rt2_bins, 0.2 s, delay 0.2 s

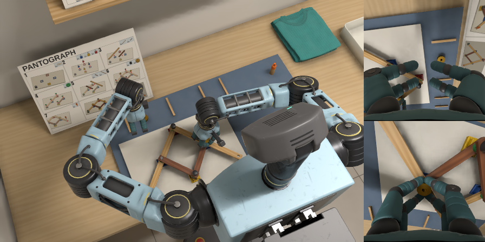R 368 20 901, -1 0 -100, -24 97 0, 0, tips 19 -8 131, 19 7 131, -19 7 131, -19 -7 131. L 501 227 958, 1 0 -100, 99 -11 1, 19, tips 19 17 109, 19 -17 109, -19 -18 109, -19 17 109. Base. Camera -139 309 2242, 41 -16 -90, -39 -92 -1

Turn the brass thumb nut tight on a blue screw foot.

0 128 128 128 130 128 209 203 128 128 128 128 128 128 128 128 128 128 127 128 128 128 128 128 128 128 212 128 128 128 128 128 128 128 128 128 128 128 128 128 128 128
